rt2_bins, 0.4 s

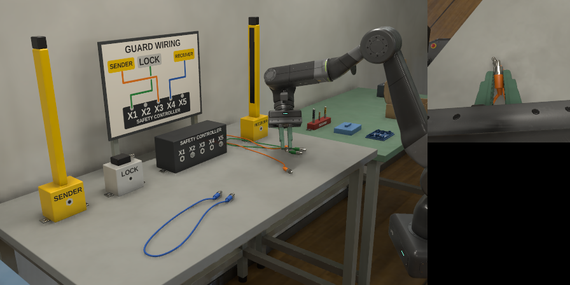R 517 -159 83, -5 58 -81, 100 8 -1, 13. Base. Camera 571 1284 569, 13 -94 -31, -99 -12 -3

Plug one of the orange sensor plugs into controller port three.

0 154 130 132 128 128 70 254 128 128 128
